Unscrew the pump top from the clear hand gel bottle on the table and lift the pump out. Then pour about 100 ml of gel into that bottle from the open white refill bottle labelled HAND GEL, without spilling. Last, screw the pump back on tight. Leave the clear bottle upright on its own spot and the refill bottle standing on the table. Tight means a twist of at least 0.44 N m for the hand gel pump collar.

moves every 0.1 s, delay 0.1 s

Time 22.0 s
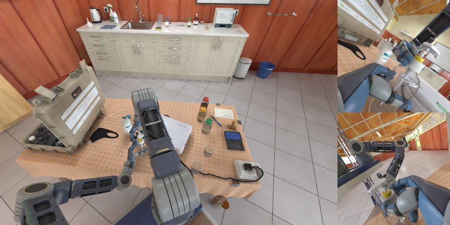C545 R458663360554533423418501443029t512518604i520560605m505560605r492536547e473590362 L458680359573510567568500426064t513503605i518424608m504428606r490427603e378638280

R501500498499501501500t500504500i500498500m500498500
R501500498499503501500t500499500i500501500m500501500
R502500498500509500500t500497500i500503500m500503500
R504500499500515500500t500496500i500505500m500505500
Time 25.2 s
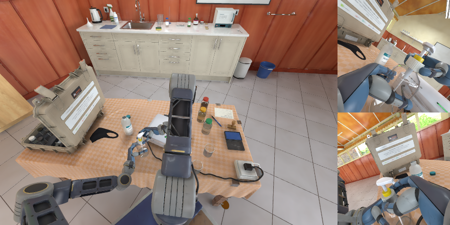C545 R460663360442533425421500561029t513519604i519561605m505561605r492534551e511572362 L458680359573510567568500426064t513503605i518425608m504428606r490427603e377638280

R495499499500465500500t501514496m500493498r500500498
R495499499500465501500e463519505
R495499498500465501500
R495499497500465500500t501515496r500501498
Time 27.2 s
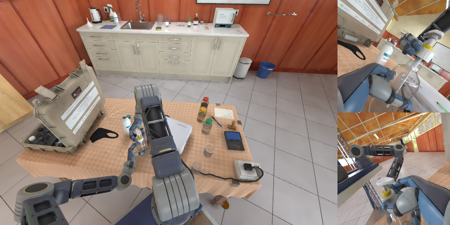C545 R459656360548532419414500449029t513518604i520560605m506560604r491536547e477585362 L458680359573510567568500426064t513503605i518424608m504428606r490427603e378638281

R503478501500517500500
R503478501500518500500
R503479501500518500500
R504480501500518500500
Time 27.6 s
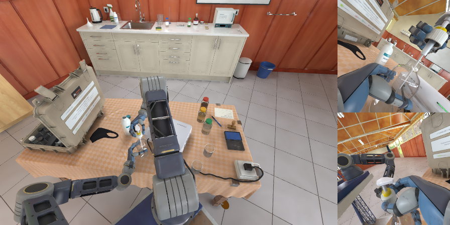C545 R459647360526532409404500473029t513518604i520560605m506560604r491536547e484574361 L458680359573510567568500426064t513503605i518424608m504428606r490427603e377638280

R504480501500518501500
R504479501500518500500
R504479502500518500500
R504478501500518500500 Lt499445490i500518500m499514498r500508499
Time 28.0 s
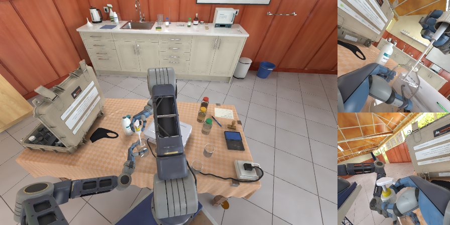C545 R459638361500532405400500500029t513518604i520560605m506560604r491536547e493563357 L458680360573510567568500426064t513503605i518424608m504428606r490427603e377638281

R505476501500517500500
R504473501500514500500
R503472500500510500500 Lr500504500
R502478499500505500500
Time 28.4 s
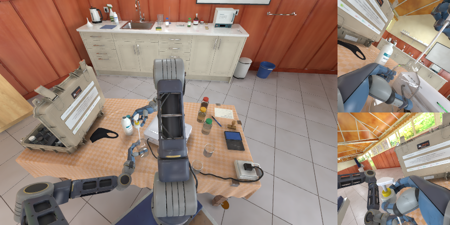C545 R460627361478533408403500524029t513518604i520560605m506560604r491536547e499552351 L458680360573510567568500426064t513503605i519424608m504428606r490427603e377638280

R501486499
R500492499 Lr500507500
hold
hold
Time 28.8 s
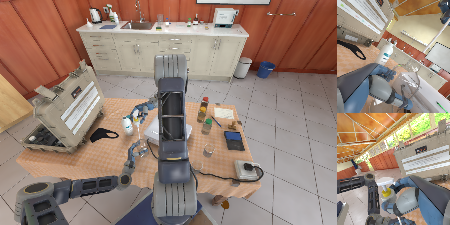C545 R460622361475533409404500526029t513518604i520560605m506560604r491536547e501547347 L458680360573510567568500426064t513503605i519424608m504428606r490427603e377638281

hold
R500501504t501513497i499494499m499495499 Lt498471500i499509501m500507499r500503500e501497504
R498502511t500511498i499495499m499496499e495508506 L500501499t499500500i500499500m500501500r501500500e502494507
R496506521t500509498 Lt500502500i500498500m500498500r500498500e502493508
R494510529t500508499i500495500m500497500 L501500499t500503499m500496500r500496500e502493508
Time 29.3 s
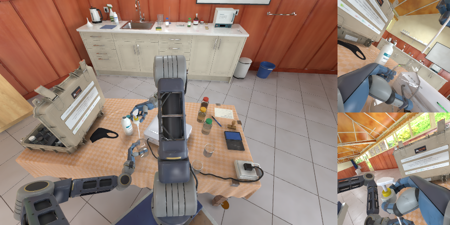C545 R460622364475532409404501526029t513518604i520561605m505560605r491536547e500549348 L458680360573510567568500426066t514504605i519424608m504427606r490426603e378636282

R493516536500501500500i500496500 L501499499t499503499i500496499m500487499r499486500e501495505
R492521539t500507499 L500498499t498503499i499491498m499484499r499488500
R492525539m500497499 L496498497t499503499i499488496r499490499
R492529537t501507499 L490499494i499491498m499495500
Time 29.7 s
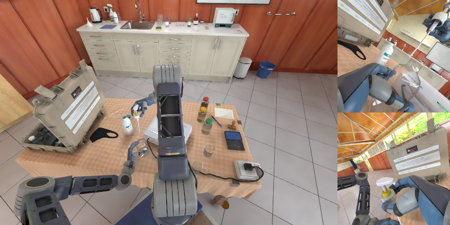C545 R457629380475532409404501527030t513518604i520561606m505561605r491536547e498562357 L458680359573511567568500426078t513509604i519420607m504415606r490414603e378634284

R493533534i499496499 L480499493m500499500
R494535531 L470498496
R495534524m500498499 L463498503
R496531517i500497499 L458499511500499501500i500499500
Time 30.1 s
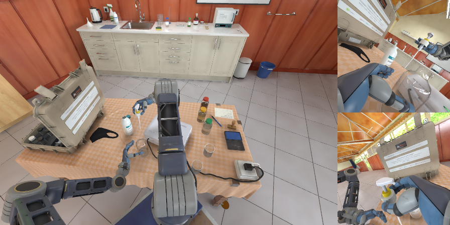C545 R454644396475532409404501526030t513518604i520561606m505561605r491536547e497586366 L449680357573511567568500426080t513511603i518412604m503410605r489410602e374630279

R498522510 L458498519499498501500
R499514505 L460497526498497501500
R500506501 L462497529498497502500
L464498530499497502500
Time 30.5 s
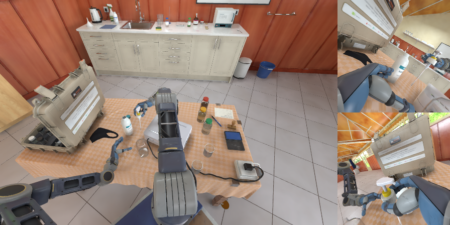C546 R451658399477532408403501524030t513518604i520561605m505561605r491536547e496606367 L430683363569513571571500430080t513511603i518411604m504410605r489410602e372627271

L468497531499497502500
L474497531498497502500
L484498528
L493499523499498501500
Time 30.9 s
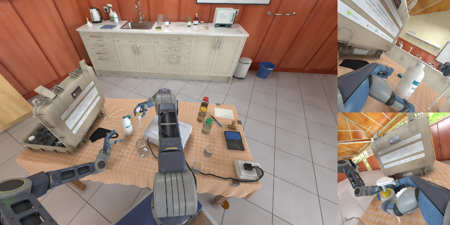C545 R453655401475532409404501527030t513518604i520561605m505561605r491536547e497602368 L417679380568516572572500431080t513511603i518411604m504410605r489410602e371619279

L499498516
L503498510
L502499504
R500499499
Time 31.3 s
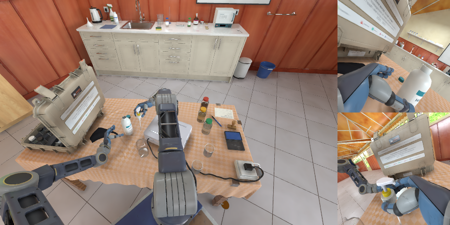C546 R451659399477533408403501524030t513518604i520561605m505561605r491536547e496606367 L414683385565517574575500434080t513511603i518411604m504410605r489410602e376624279

hold
hold
L505500504
L510501509
L515503515
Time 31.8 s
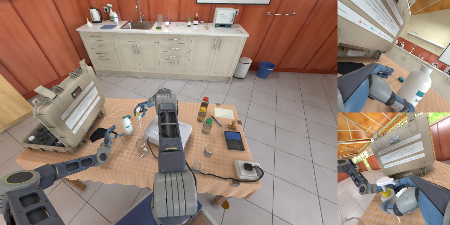C545 R453655401475533409404501527030t513518604i520561605m505561605r491536547e497602368 L416679390567517573574500432080t513511603i518411604m504410605r489410602e375620285

L519504520
L520503521
L517501518t500496501i500504501m500504500r500504500
L512500512t500491502i500503501m500502500
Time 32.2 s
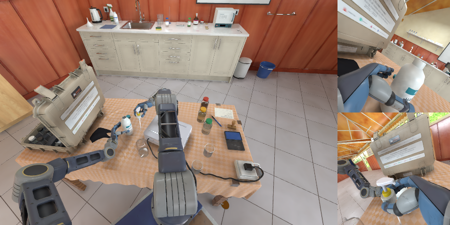C546 R451659399477532408403501524030t513518604i520561605m505561605r491536547e496606367 L422685395565517574575500434080t513511603i518411604m504410605r489410602e382627288

L508499507t500497501i500502501m500503500
L504499503
L501499500
hold
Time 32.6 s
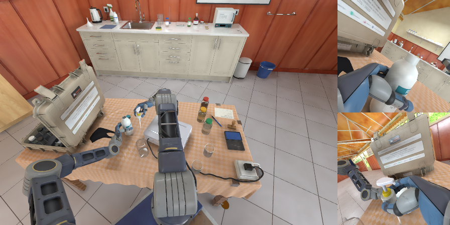C546 R451659399477533408403501524030t513518604i520561605m505561605r491536547e496606367 L426685399565517574575500434080t513506604i518414605m504414605r489414602e386628292

Lt500494500i500503500m500505500r500504500
Li500503500
Li500501499m500505500r500504500
L500498499t500495500i500498499m500505500r500505500
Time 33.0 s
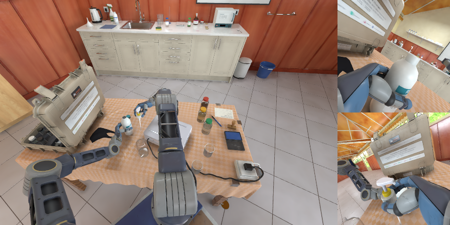C546 R451659399477532408403501524030t513518604i520561605m505561605r491536547e496606367 L426685399565518574575500434069t513501605i517420607m504418605r489418602e386628292

Lt499494500i500493498m500505500
Lm500505500r500505500
Lt500495500m500505500r500505500
Lt500498500m500505500r500505500
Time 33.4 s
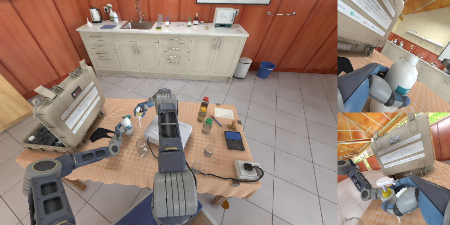C546 R451659399477532408403501524030t513518604i520561605m505561605r491536547e496606367 L426685399565518574575500434063t512496604i517416606m504424605r490423602e386628292

Lt500501500m500505500r500505500
Lt500499500m499500500r500499500
Lt501478498i500509502m500505499r500499500
Lt503458490i500521503m500510498
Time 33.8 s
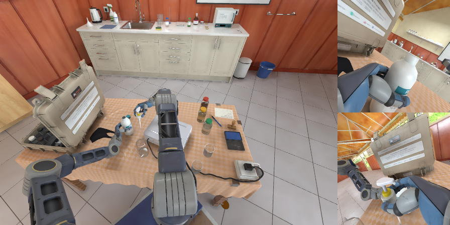C546 R451659399477532408403501524030t513518604i520561605m505561605r491536547e496606367 L426685399565517574575500434061t513496604i517416606m503427605r489426602e386628292

Lt505449480i499529500m501517496r500508500
Li499526500r500509500
L500500499t505449479i500525499m500519496r500509499
L500499499i500522499m500520496r501509499
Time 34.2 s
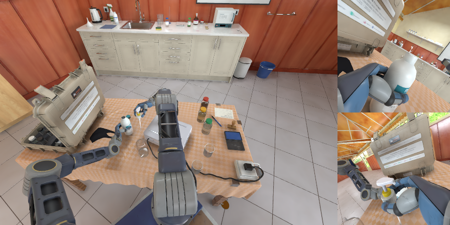C546 R451659399477532408403501524030t513518604i520561605m505561605r491536547e496606367 L426685399565517574575500434052t513491605i517425607m504427605r489426602e386628292

hold
L500499499
hold
hold
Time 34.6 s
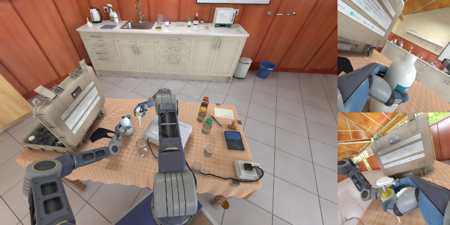C546 R451659399477532408403501524030t513518604i520561605m505561605r491536547e496606367 L426685399565517574575501434051t514490605i517425607m503427605r490426602e386628292

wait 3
L500498499
L500496499
L501491497
L502486493500501501500t503451479r500510499
L504484487500504503500
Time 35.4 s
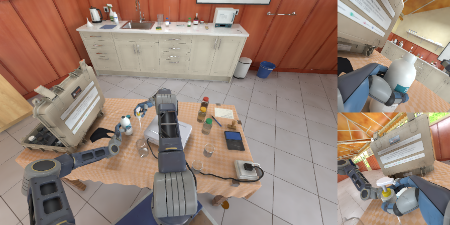C546 R451659399477532408403501524030t513518604i520561605m505561605r491536547e496606367 L426683398565518574575500434051t514490605i516425607m503427605r489426602e385627292

L506484481501507506500
L508486474501510508500
L509489469501513509500
L511491466501514510500
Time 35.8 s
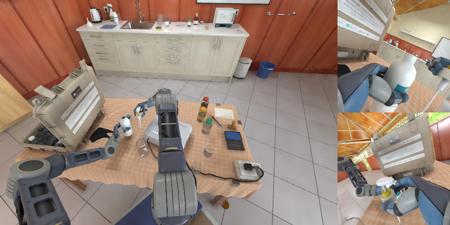C546 R451659399477532408403501524030t513518604i520561605m505561605r491536547e496606367 L429678390570523568568507427051t514490605i516425607m503427605r489426602e381619288

L512494464501514511500
L512495465502514511500
L511496467502514511500t502451479i501521500
L510495473501514511500
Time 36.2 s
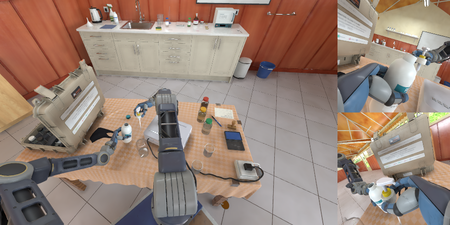C546 R451659399477532408403501524030t513518604i520561605m505561605r491536547e496606367 L434676375578534553550518415051t514490605i516425607m503427605r489426602e376610281

L507496478501513511500
L506495484502511512500
L505494490503508513500
L504492495503505515500
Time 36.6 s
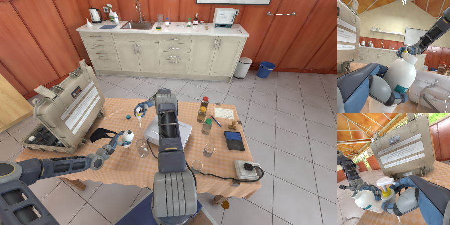C546 R451659399477532408403501524030t513518604i520561605m505561605r491536547e496606367 L438674365580547538529526408052t512490604i517425607m503427605r489426602e375602279

L504491497504503516500
L504491498505501516500
L504492498506500516500
L503492498505500515500
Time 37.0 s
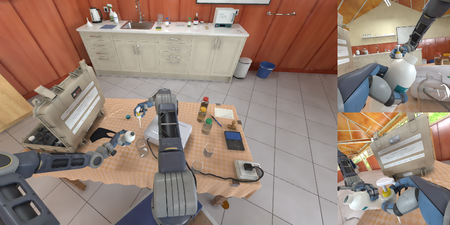C546 R451659399477532408403501524030t513518604i520561605m505561605r491536547e496606367 L439672363569562538517537409052t512490604i517425607m503427605r489426602e378592282

L503493498504500513500
L501495499503500509500
L501496499502500506500
L500498499501500503500
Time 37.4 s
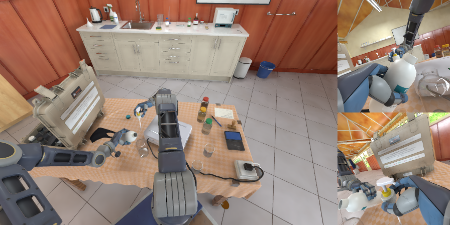C546 R451659399477532408403501524030t513518604i520561605m505561605r491536547e496606367 L440670363556572542509545411052t512490604i517425607m503427605r489426602e383584285

hold
hold
hold
L502498499501501502500
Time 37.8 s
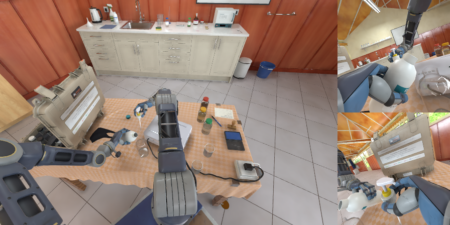C546 R451659399477532408403501524030t513518604i520561605m505561605r491536547e496606367 L440670363554573542508546411052t512490604i517425607m503427605r489426602e384583286

L503497499502501505500
L504497499504501509500
L503496499506501512500
L502495500506501514500
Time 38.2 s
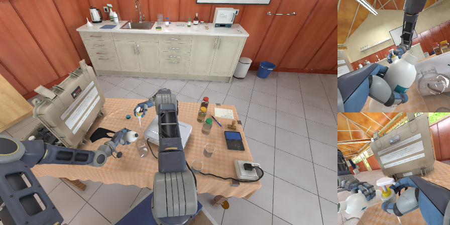C546 R451659399477532408403501524030t513518604i520561605m505561605r491536547e496606367 L441670363549575544503549413052t512490604i517425607m503427605r489426602e386581287

L500494499505500515500
L500493499505500515500
L499493499504500513500
L499494499503500510500
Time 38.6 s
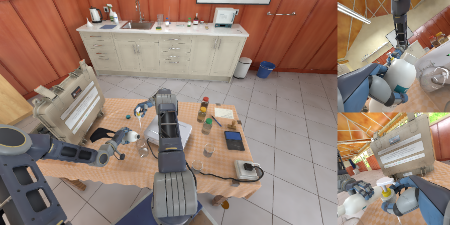C546 R451659399477532408403501524030t513518604i520561605m505561605r491536547e496606367 L440668363532580550491555417052t512490604i517425607m503427605r489426602e392575291

L500496500503500507500
L501496499502500505500t507447475i500527497m501523495r501508500
L500496499501500505500i500529495
L500497499501500504500
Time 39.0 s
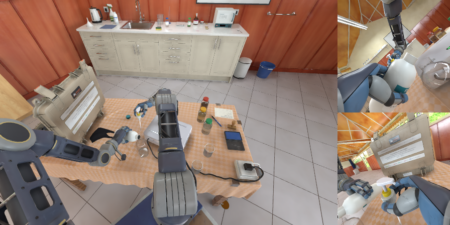C546 R451659399477532408403501524030t513518604i520561605m505561605r491536547e496606367 L440667364523582553484557419051t513490605i517426607m503427605r489426602e396571292

L500498499501500502500
Lt504447474i500528495m500524495
hold
hold
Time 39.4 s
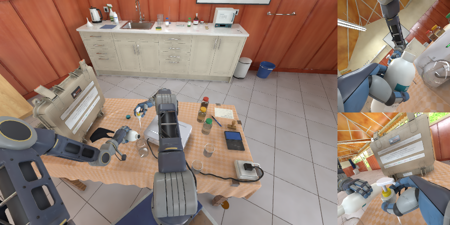C546 R451659399477532408403501524030t513518604i520561605m505561605r491536547e496606367 L439666364520582554482557420050t516490605i517427606m503427605r489426602e397571293

hold
Lt502446473m501525494r501508499
hold
hold
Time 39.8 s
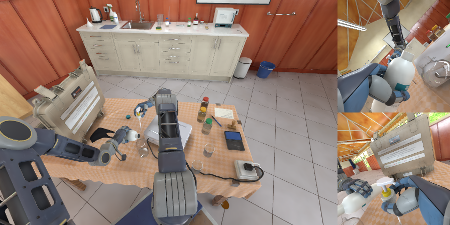C546 R451659399477532408403501524030t513518604i520561605m505561605r491536547e496606367 L439666364520582554482557420050t518490604i516427606m503427605r489427602e397571293

hold
hold
hold
hold
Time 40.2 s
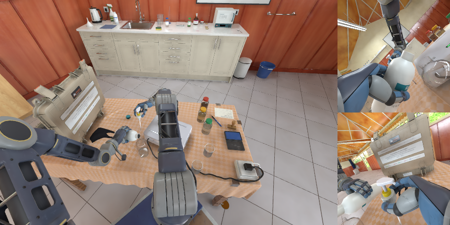C546 R451659399477532408403501524030t513518604i520561605m505561605r491536547e496606367 L439666364520582554482557420050t518490604i516427606m503428605r489427602e397571293

hold
hold
hold
hold
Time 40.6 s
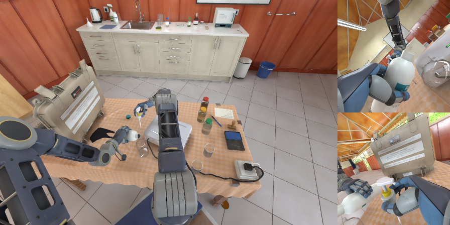C546 R451659399477532408403501524030t513518604i520561605m505561605r491536547e496606367 L439666364520582554482557420050t518490604i516427606m503428605r489427602e397571293

hold
L501498499501500501500
hold
L500499498500501502500
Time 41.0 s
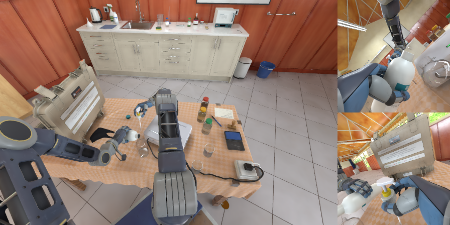C546 R451659399477532408403501524030t513518604i520561605m505561605r491536547e496606367 L440666364519582554482557420050t518490604i516427606m503428605r489427602e397571293

L500499499501501502500
L500498499501501502500
L500498499501501503500
hold
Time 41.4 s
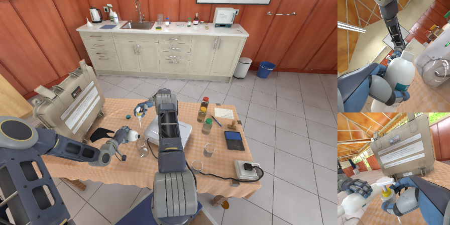C546 R451659399477532408403501524030t513518604i520561605m505561605r491536547e496606367 L439666364518582555479558421050t518490604i516427606m503428605r489427602e398570293

L500499499501500502500
L500499499501501503500
L500499499501501503500
L500498499502501502500
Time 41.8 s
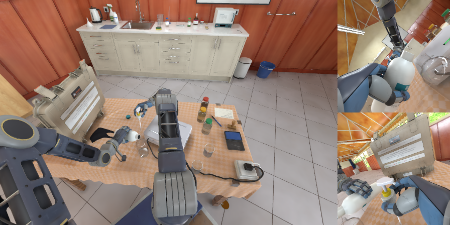C546 R451659399477532408403501524030t513518604i520561605m505561605r491536547e496606367 L439666364515582556476558422050t518490604i516427606m503428605r489427602e399570294

L500498499501501502500
L499498499501500502500
L500498499501500502500
L501498498501500503500
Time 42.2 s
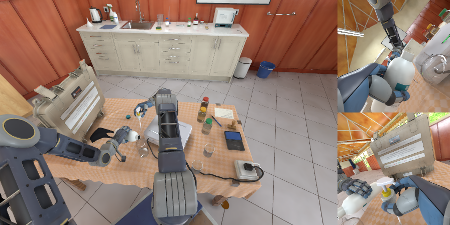C546 R451659399477532408403501524030t513518604i520561605m505561605r491536547e496606367 L439666364513581557474558423050t518490604i516427606m503428605r489427602e399570294

L500497498501500503500
L500497499501500502500
L501497499501500502500
L501497499501500503500
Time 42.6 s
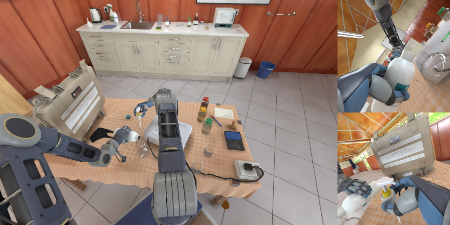C546 R451659399477532408403501524030t513518604i520561605m505561605r491536547e496606367 L439666364511581558472558424050t518490604i516427606m503428605r489427602e400569294

L501497499501500503500
L500497499501500502500
L500497499501500502500
L500497498501500503500
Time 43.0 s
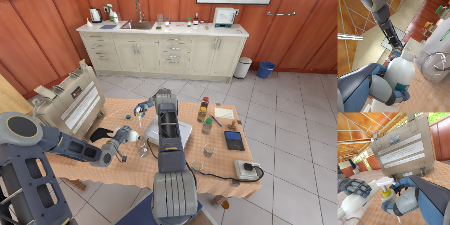C546 R451659399477532408403501524030t513518604i520561605m505561605r491536547e496606367 L439665364508580559469558425050t518490604i516427606m503428605r489427602e401568295

L501497498
L501497499501500502500
hold
L500498499500500501500
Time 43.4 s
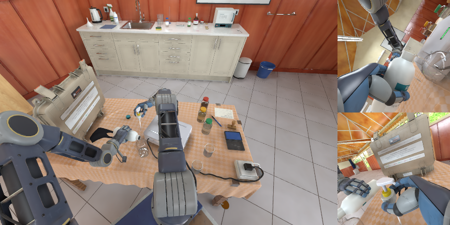C546 R451659399477532408403501524030t513518604i520561605m505561605r491536547e496606367 L439665364505580560467558425050t518490604i516427606m503428605r489427602e402568295

hold
hold
hold
hold
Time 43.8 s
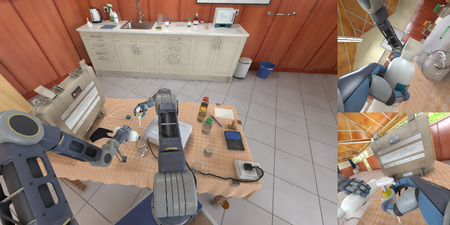C546 R451659399477532408403501524030t513518604i520561605m505561605r491536547e496606367 L439665364504580560467558425050t518490604i516427606m503428605r489427602e403567295

hold
hold
hold
hold
